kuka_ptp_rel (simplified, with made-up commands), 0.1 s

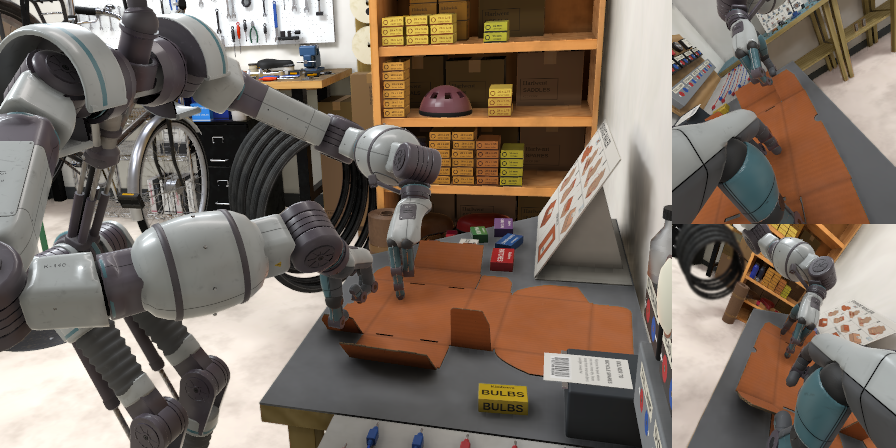R joints 66 56 -54 112 94 -54 -43, 600 -142 58, 3 17 -98, 17 97 18, 24, tips 24 27 132, 25 88 135, 9 55 93. L joints 68 47 -57 108 80 -63 -35, 622 99 21, 0 -1 -100, -16 99 -1, 70, tips 21 5 153, 21 -118 155, 9 -54 91. Torso joints 460. Base. Camera 993 -1142 591, -36 87 -32, 93 37 -6

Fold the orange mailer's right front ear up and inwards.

R: PTP_REL {A1 0.51, A2 -0.91, A3 -0.20, A4 0.23, A5 -0.99, A6 -0.24, A7 1.42}
R: GRIP(16.8)
L: PTP_REL {A1 0.01, A2 -0.03, A3 -0.02, A4 0.02, A5 -0.06, A6 -0.02, A7 0.06}
L: GRIP(54.7)
L: SET_thumb({thumb_x -0.2, thumb_y 1.2, thumb_z -0.9})
L: SET_index({index_x -0.2, index_y -1.5, index_z -0.8})
L: SET_middle({middle_x 0.0, middle_y -0.9, middle_z -2.4})
